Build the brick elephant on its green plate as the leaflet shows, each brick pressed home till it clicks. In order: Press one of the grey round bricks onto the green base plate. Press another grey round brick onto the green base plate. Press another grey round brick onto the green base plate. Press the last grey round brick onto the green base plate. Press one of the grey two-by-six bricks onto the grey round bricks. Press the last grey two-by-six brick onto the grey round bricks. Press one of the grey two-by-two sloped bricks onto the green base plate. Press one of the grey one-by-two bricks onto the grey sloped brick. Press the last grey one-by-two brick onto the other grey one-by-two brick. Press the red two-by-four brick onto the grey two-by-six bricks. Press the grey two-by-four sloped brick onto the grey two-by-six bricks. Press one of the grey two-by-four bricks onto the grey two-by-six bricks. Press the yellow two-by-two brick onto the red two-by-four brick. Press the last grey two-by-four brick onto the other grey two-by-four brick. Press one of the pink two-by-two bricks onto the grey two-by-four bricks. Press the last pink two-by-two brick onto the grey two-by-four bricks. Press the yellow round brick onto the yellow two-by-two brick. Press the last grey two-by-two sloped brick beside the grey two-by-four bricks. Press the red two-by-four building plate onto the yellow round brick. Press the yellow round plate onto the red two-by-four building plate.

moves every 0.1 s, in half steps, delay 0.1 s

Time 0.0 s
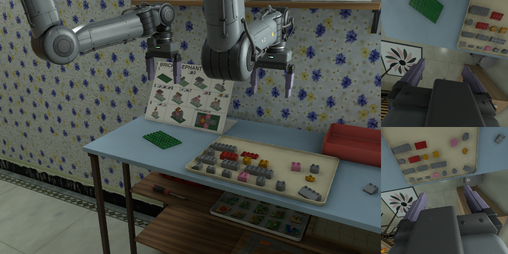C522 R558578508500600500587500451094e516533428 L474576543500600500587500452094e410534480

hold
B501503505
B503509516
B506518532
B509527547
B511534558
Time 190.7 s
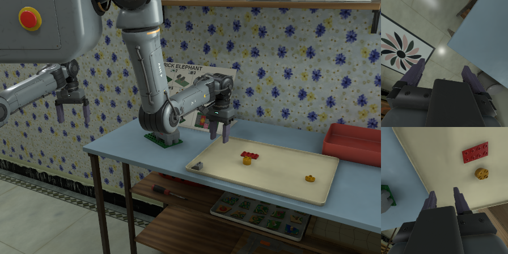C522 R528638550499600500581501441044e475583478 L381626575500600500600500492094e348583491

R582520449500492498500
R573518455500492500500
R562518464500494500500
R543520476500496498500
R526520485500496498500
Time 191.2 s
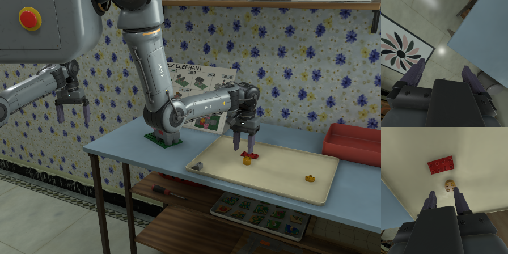C522 R547644539500600500585500447044e479582480 L381626575500600500600500492094e348583491

R511512493
hold
R500500500
hold
R500502500
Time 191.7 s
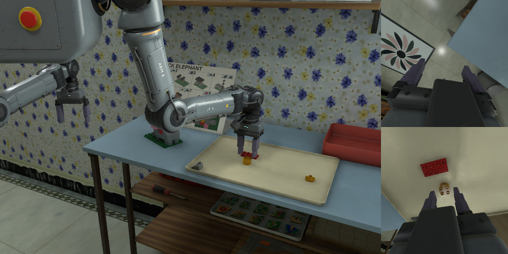C522 R548645538500600500585500447044e480582480 L381626575500600500600500492094e348583491

R500512502
R500522502
R500528500
R500526498
R500518498
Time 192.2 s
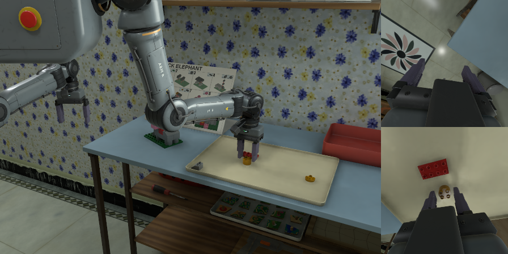C522 R548651538500600500585500447044e480582481 L381626575500600500600500492094e348583491

R500512500
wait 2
R500500500500500500460
R500500500500500500460
R500500500500500500460
hold
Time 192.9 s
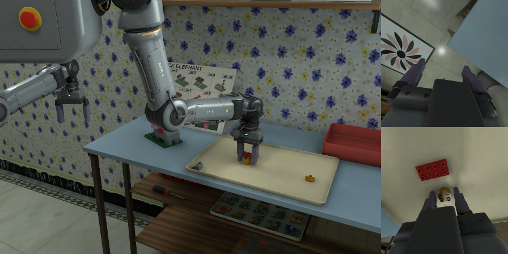C522 R548652538500600500585500447044e480582481 L381626575500600500600500492094e348583491

hold
R500500500500500500462
hold
hold
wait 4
R495480505500496500500
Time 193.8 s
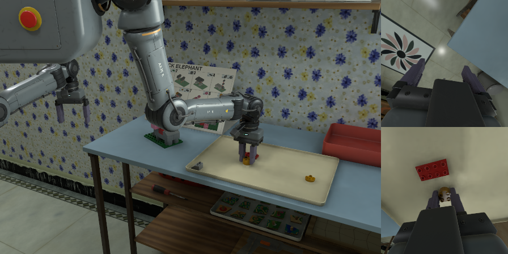C522 R548652538500600500585500447030e480582481 L381626575500600500600500492094e348583491

R485462510500492500500
R465458523500484500500
R444460537500476500500
R431466547500470500500
R426474550500466502500
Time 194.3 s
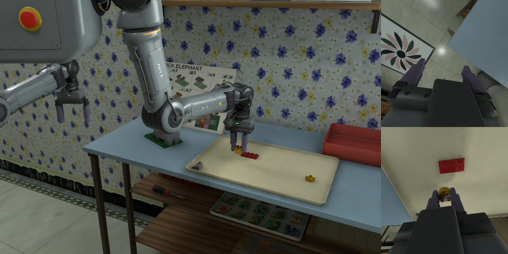C522 R537642546501600500593499463030e477583478 L381626575500600500600500492094e348583491

R424478552500464502500
R422480552500464500500
R422482552500466500500
R422482552500464502500
R422480554500464502500
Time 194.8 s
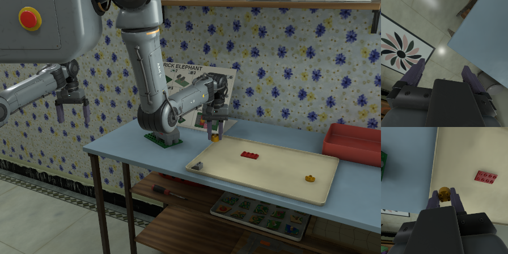C522 R515636560500600500600500497030e473583480 L381626574500600500600500492094e348583491

R422480554500464500500
R424482552500466500500
R424482552500466502500
R422480552500464502500
R422480552500464500500
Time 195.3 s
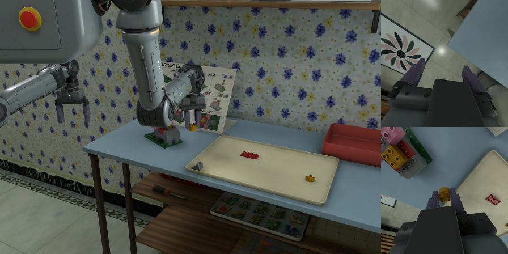C522 R492630576500600500594500534030e471581487 L381626575500600500600500492094e348583491

R422482552500464500500
R426484550500466502500
R433490545502470502500
R444496539502474500500
R461506527500482500500
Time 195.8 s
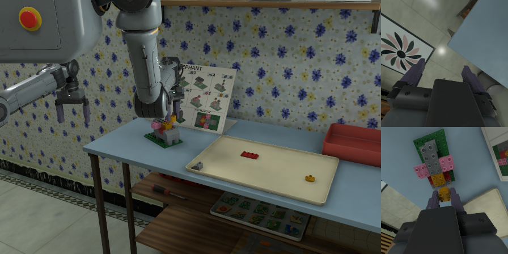C522 R475628588500600500581500558030e467578498 L381626575500600500600500492094e348583491

R476512517500490500500
R489510507500494500500
R496504500
hold
hold
R502506500
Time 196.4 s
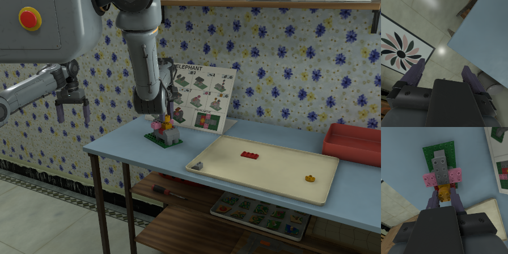C522 R471629590500600500578500563030e467577500 L381626575500600500600500492094e348583491

R502510500
R502510500
hold
R500502500
hold
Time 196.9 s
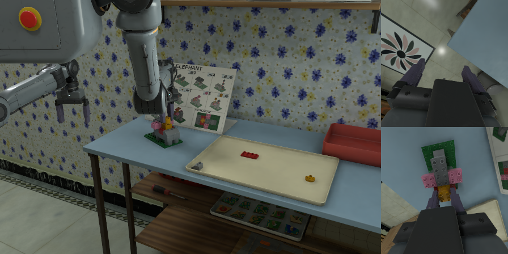C522 R471631590500600500578500563030e467577500 L381626575500600500600500492094e348583491

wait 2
R500502500
R500504500
R500504500
R500506500
R500508500
R500512498
R500518496
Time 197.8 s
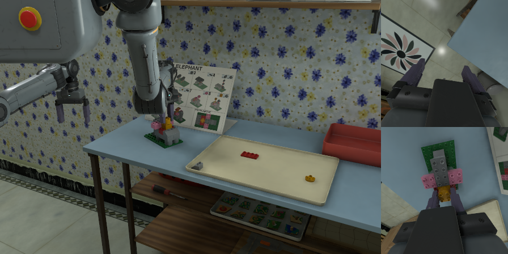C522 R471632590500600500578500563030e467577500 L381626575500600500600500492094e348583491

R499520494
hold
hold
R500510496
R500504498500502500510
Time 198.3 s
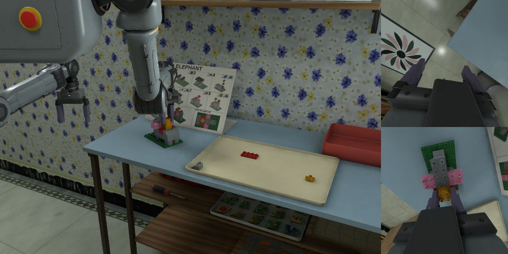C522 R471633590500600500578500563030e467577499 L381626575500600500600500492094e348583491

R500502500
hold
hold
hold
hold
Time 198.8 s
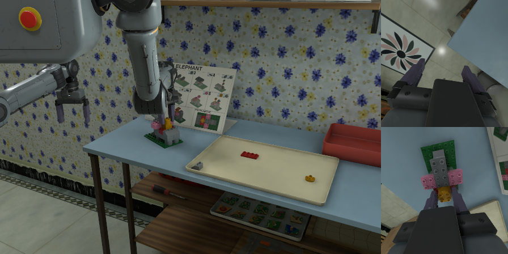C522 R471633590500600500579500562040e467577500 L381626575500600500600500492094e348583491

hold
hold
R500478500
R502460498500498500497
R506456487500496500500
R514464470500494500500
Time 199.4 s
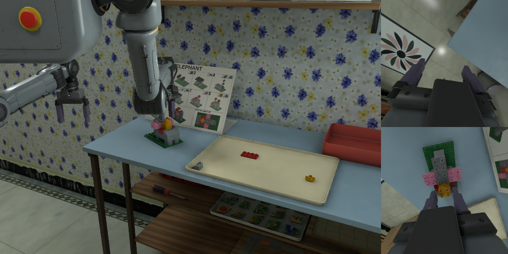C522 R472625588500600500577500563037e467578498 L381625575500600500600500492094e348583491

R526484448500492500500e508518455
R536504431498488500500
R542520418498486500500
R544528414500486500500
R543532412500484500500
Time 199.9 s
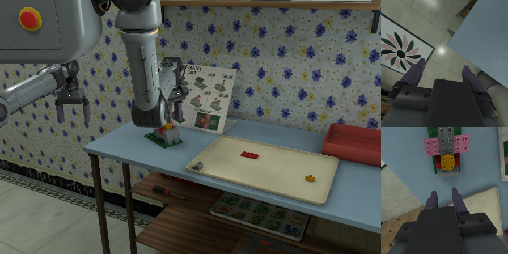C522 R483628567500600500569500572037e467583481 L381626575500600500600500492094e348583491

R545534410500484500500
R545534412500484500500
R545534412500486500500
R544534414500486500500
R542534414498486498500
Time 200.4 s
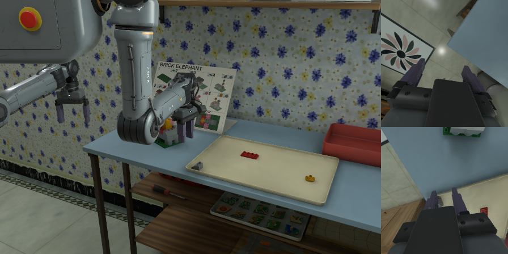C522 R495637543500600500557500582037e461584461 L381626574500600500600500492094e348583491

R537532425498486498500
R533530437500488500500
R523528457500492500500
R513524474
R507514489
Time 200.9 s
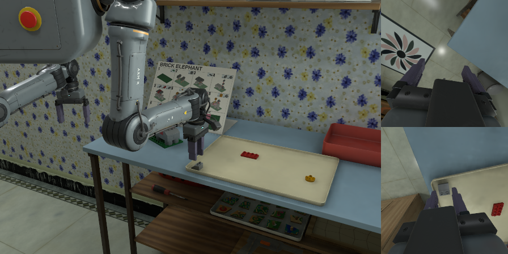C522 R502645530500600500551500586037e456583452 L381626575500600500600500492094e348583491

R502504498500500500500
hold
R500500500
R500502500
R500512500
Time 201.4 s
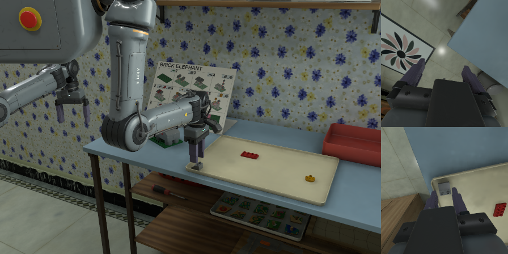C522 R502645530500600500551500586037e456583452 L381626575500600500600500492094e348583491

R500524500
R500528500
R500526500
R500518500
R500510500
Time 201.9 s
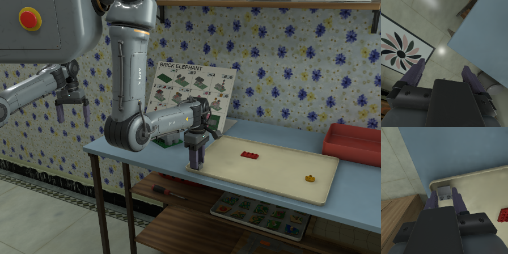C522 R502652530500600500551500586037e458583452 L381626575500600500600500492094e348583491

hold
R500502500
R500500500500498500463
hold
R500500500500500500500
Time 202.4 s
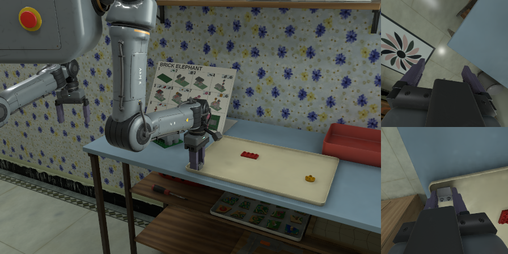C522 R502652530500600500550500587031e458583452 L381626575500600500600500492094e348583491

hold
hold
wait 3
R497482506
R492464515500502500500
R480452537500506500500
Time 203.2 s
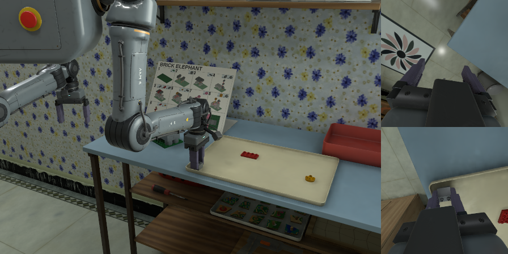C522 R501648531500600500551500586030e458583453 L381626574500600500600500492094e348583491

R470450554500508500500
R463450571500510500500
R457456578500512500500
R454460580500512500500
R454462580500512500500
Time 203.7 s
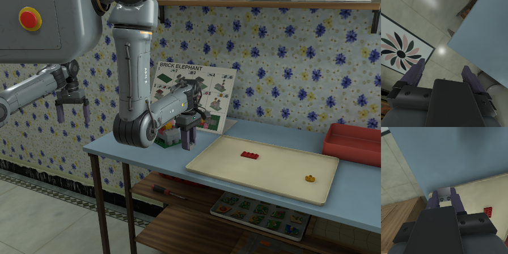C522 R492637548501600500558500581030e463585464 L381626575500600500600500492094e348583491

R456460582500512502500
R456460582500512502500
R454460582500510500500
R454462580500510500500
R454462582502512500500
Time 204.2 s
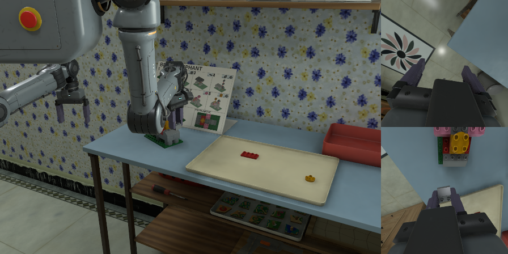C522 R478625573500600500568500574030e467583484 L381626575500600500600500492094e348583491

R454462582502512500500
R454460580500512502500
R456464580500512502500
R459474574500510500500
R464488565500510500500
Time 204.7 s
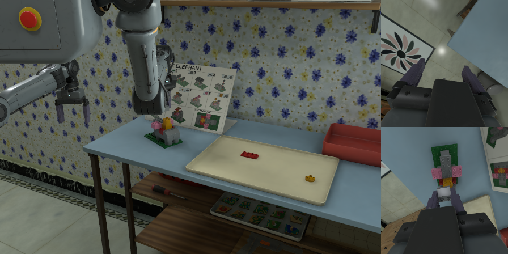C522 R467616593500600500575500566030e465575506 L381626575500600500600500492094e348583491

R472510548
R482530531502504500500
R492548515
R499558504
R500552500
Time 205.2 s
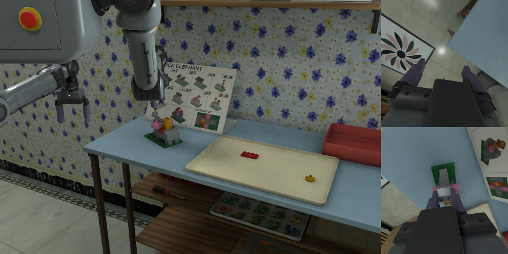C522 R461624603500600500578500563030e464571512 L381626575500600500600500492094e348583491

R500536498
R500518498
R500506500
hold
hold
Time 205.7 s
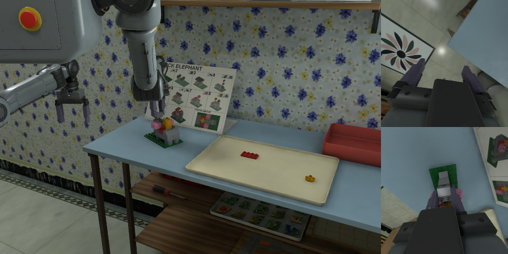C522 R461629603500600500578500563030e464571512 L381626575500600500600500492094e348583491

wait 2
R500504500
R500510500500502500500
R500510500
R500508500
R500508500
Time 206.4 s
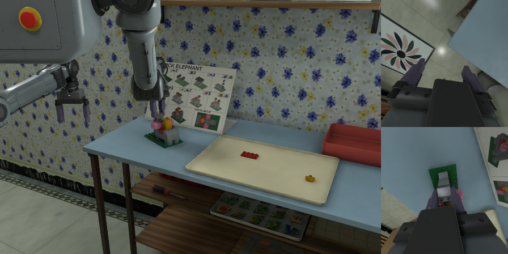C522 R461631603500600500579500562030e464571512 L381626575500600500600500492094e348583491

R500508500
R502510498
R501514496
R501518494
R501522492
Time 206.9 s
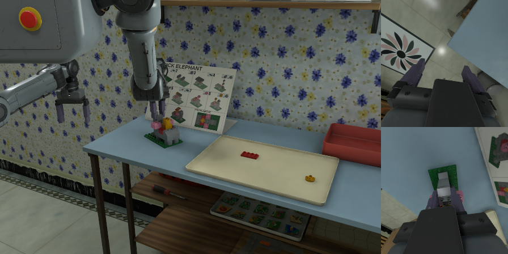C522 R461632603500600501578500562030e464571512 L381626575500600500600500492094e348583491

hold
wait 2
R501510496
R500504498498500500510
R500502500
hold
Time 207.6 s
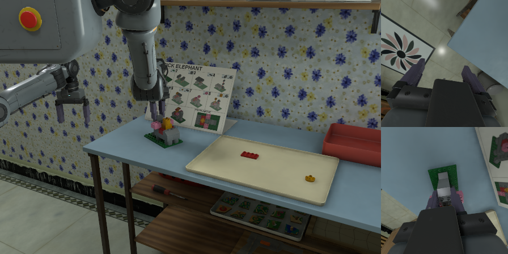C522 R461632603499600500579501562030e464571512 L381626575500600500600500492094e348583491

hold
hold
hold
hold
hold
R500478500
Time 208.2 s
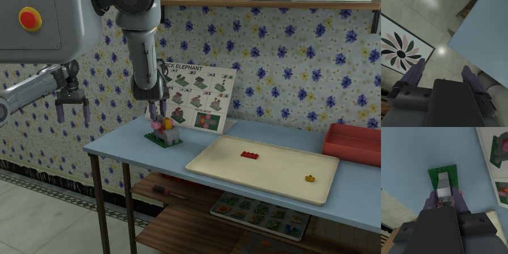C522 R461632603500600499579501562040e464571513 L381626575500600500600500492094e348583491

R502456500500500500504
R511448495502498500500
R523452487
R545470474498494500500
R568490463498492500500
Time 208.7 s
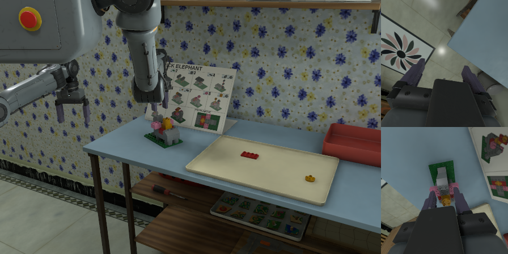C522 R469621599500600500576500565044e466573509 L381626575500600500600500492094e348583491

R583508455500490500500
R589520451500488500500
R591524450500488498500
R591524450500490498500
R593524450500490500500
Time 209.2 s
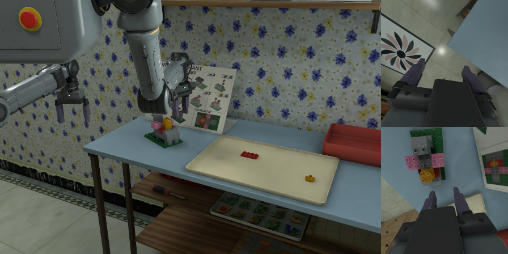C522 R491625586500600500570500571044e472578498 L381626575500600500600500492094e348583491

R591526450500488500500
R591526450500488500500
R591524450500490500500
R593524450500490500500
R591524450500488498500
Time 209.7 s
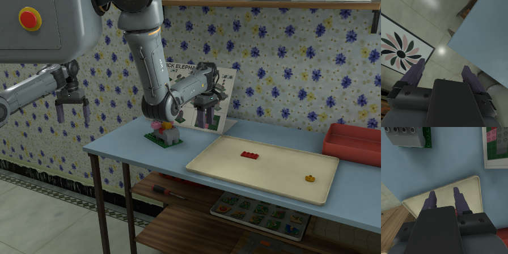C522 R519633571500600500561500579044e476580492 L381626575500600500600500492094e348583491

R591524450500488498500
R591526450500490500500
R591526450500490500500
R589524453500488500500
R579524456500490500500
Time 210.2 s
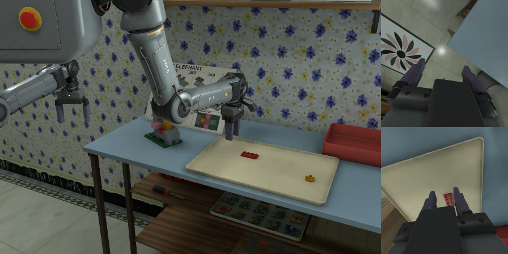C522 R542639558499600500553500585044e486579489 L381626575500600500600500492094e348583491

R568524463500492498500
R547524474500494498500
R528522484e514496498
R511514495
hold
